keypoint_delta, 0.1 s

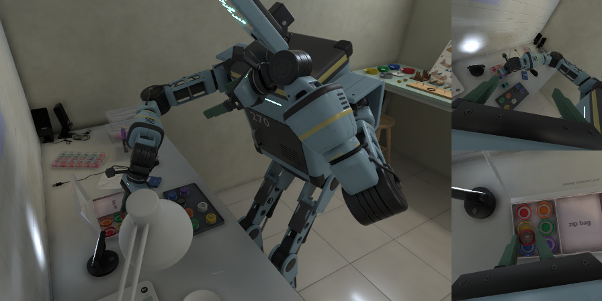R -324 700 797, -34 91 -23, -57 -1 82, 33. L -12 284 741, -70 52 48, 41 -25 88, 110. Base. Camera 763, 0 50 86, 100 -1 0

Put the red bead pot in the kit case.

R480504486495500504501500497 L500500500 B500500500
